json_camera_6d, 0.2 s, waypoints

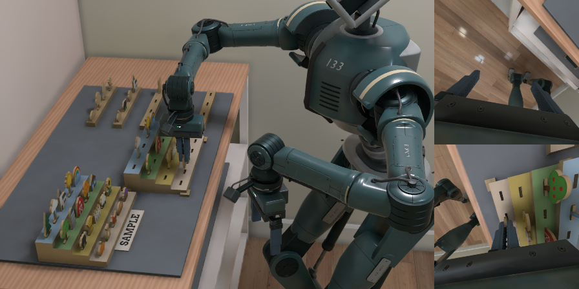R -89 32 1946, 3 85 53, -99 -5 14, 4. L 105 191 1575, 2 85 53, -29 -50 82, 110. Base. Camera 1129, -2 -85 -53
{"right": {"position": [-0.089, 0.032, 1.946], "rotation": [-0.151, 0.530, -0.835, -0.988, -0.053, 0.144], "gripper": 0.004}, "left": {"position": [0.105, 0.191, 1.575], "rotation": [-0.958, 0.171, -0.230, -0.286, -0.502, 0.816], "gripper": 0.110}, "base": [0.000, 0.000, 0.000]}

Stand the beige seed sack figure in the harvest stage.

{"right": {"position": [-0.088, 0.041, 1.951], "rotation": [-0.154, 0.527, -0.835, -0.988, -0.056, 0.147], "gripper": 0.000}, "left": {"position": [0.105, 0.191, 1.575], "rotation": [-0.958, 0.171, -0.231, -0.286, -0.502, 0.816], "gripper": 0.110}, "base": [0.000, 0.000, 0.000]}
